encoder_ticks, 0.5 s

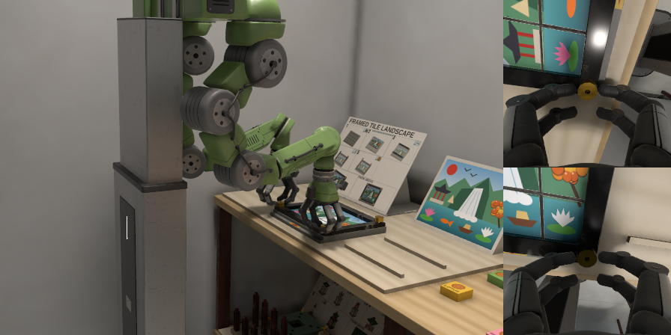R joints -14 -52 72 82 135 127 -131, 340 -130 45, 1 0 -100, 17 -98 0, 29, tips 18 -22 131, 18 23 131, -18 22 131, -18 -22 131. L joints -12 -24 31 107 114 155 133, 354 141 45, -1 0 -100, -99 -13 1, 28, tips 19 22 131, 18 -22 131, -18 -22 130, -18 22 130. Torso joints 710. Base. Camera -560 -1414 581, 45 86 -22, 89 -46 3
1883,1454,2871,2981,3584,3492,563,29,18,-22,131,18,23,131,-18,22,131,-18,-22,131,1916,1776,2405,3271,3344,3812,3559,28,19,22,131,18,-22,131,-18,-22,130,-18,22,130,710,0,0,2048

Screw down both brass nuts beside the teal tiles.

1896,1437,2903,2956,3592,3479,359,29,18,-23,131,18,23,131,-18,22,131,-18,-21,131,1907,1776,2389,3295,3325,3831,3753,28,19,22,131,18,-22,130,-18,-22,130,-18,22,131,708,0,0,2048
